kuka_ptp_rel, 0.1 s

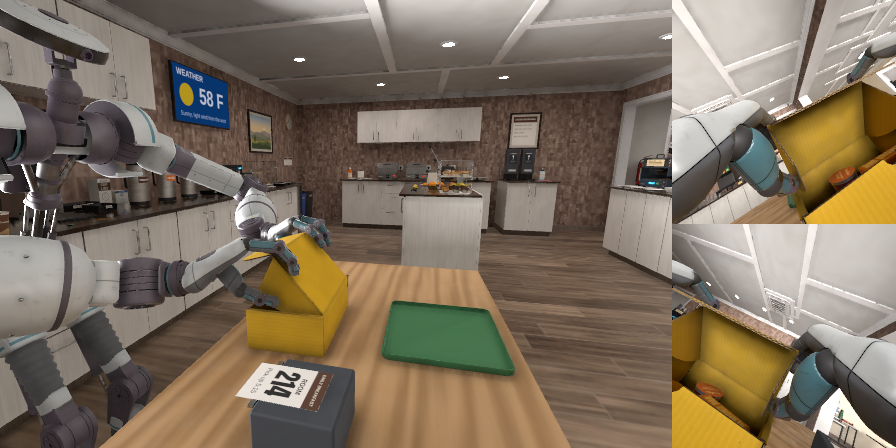R joints 80 56 -90 117 -50 -47 117, 741 -108 145, 79 32 -53, 49 18 85, 58, tips 21 18 153, 30 97 155, 6 97 154. L joints 70 56 -79 119 -48 -47 109, 734 118 142, 81 -27 -53, -50 16 -85, 59, tips 21 -18 154, 30 -98 154, 6 -97 155. Torso joints 490. Base. Camera 1016 -677 379, -27 95 -19, 96 27 0

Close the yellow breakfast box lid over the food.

R: PTP_REL {A1 -0.01, A2 0.05, A3 0.00, A4 0.10, A5 -0.01, A6 -0.05, A7 -0.04}
R: GRIP(57.8)
L: PTP_REL {A1 0.59, A2 1.13, A3 0.33, A4 1.72, A5 2.48, A6 -0.45, A7 -1.69}
L: GRIP(58.3)
L: SET_index({index_x -1.0, index_y 1.6, index_z 0.0})
